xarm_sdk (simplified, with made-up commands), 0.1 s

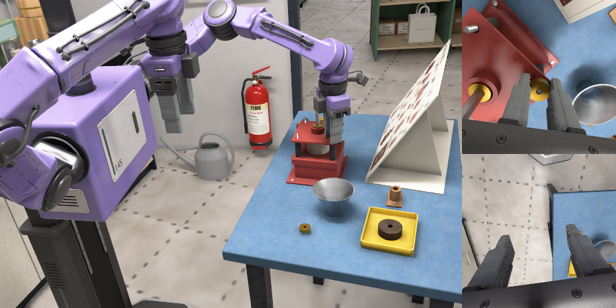R 341 -152 368, 0 0 -100, 0 100 0, 66. L 601 202 139, 0 0 -100, 46 -89 0, 24. Base. Camera 634 -855 710, -25 83 -50, 97 22 -11
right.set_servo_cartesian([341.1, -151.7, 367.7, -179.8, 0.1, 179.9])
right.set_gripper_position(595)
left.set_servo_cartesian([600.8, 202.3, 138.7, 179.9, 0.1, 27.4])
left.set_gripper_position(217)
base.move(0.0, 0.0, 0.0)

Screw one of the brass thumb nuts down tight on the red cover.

right.set_servo_cartesian([339.9, -152.3, 367.9, -179.9, 0.2, 179.9])
left.set_servo_cartesian([598.7, 201.5, 139.6, 179.9, 0.1, -7.2])
left.set_gripper_position(0)
